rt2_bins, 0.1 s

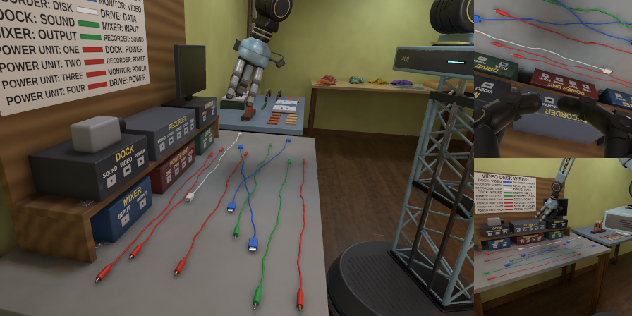R 723 -74 278, 34 -10 -93, 12 99 -7, 19, tips 0 -27 158, 30 125 157, 0 16 160, -30 125 157. Camera 847 884 421, -12 -93 -35, -99 12 2

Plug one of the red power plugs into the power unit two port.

0 132 125 123 129 126 128 233 128 128 128 128 128 128 128 128 128 128 128 128
